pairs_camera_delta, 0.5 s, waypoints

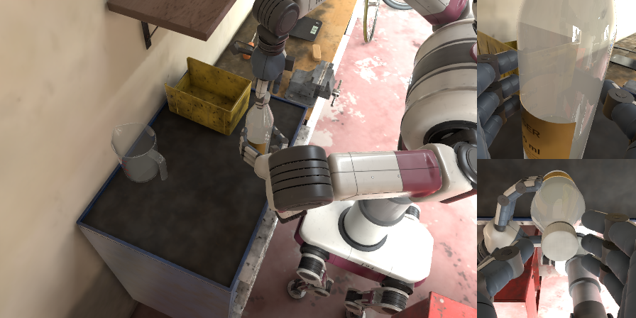R 63 -161 926, -4 56 83, 30 -78 54, 43, tips 0 -30 144, 23 30 146, 0 30 146, -23 30 146. L 57 -69 1040, -30 -80 52, 95 -22 21, 67, tips 0 46 145, 23 -39 147, 0 -39 147, -23 -39 146. Camera 957, 5 -56 -83

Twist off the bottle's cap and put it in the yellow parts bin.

R: position x=+0 y=+3 z=+5 rotation rx=+0.0 ry=-0.1 rz=+0.1 grip=-15 thumb thumb_x=+0 thumb_y=+7 thumb_z=+0 index index_x=+0 index_y=-9 index_z=+0 middle middle_x=+0 middle_y=-9 middle_z=+0 ring ring_x=+0 ring_y=-9 ring_z=+0 | L: position x=+0 y=+0 z=+0 rotation rx=+0.1 ry=+0.0 rz=+0.0 grip=-15 thumb thumb_x=+0 thumb_y=-17 thumb_z=-2 index index_x=+0 index_y=+10 index_z=-1 middle middle_x=+0 middle_y=+10 middle_z=-1 ring ring_x=+0 ring_y=+9 ring_z=-1
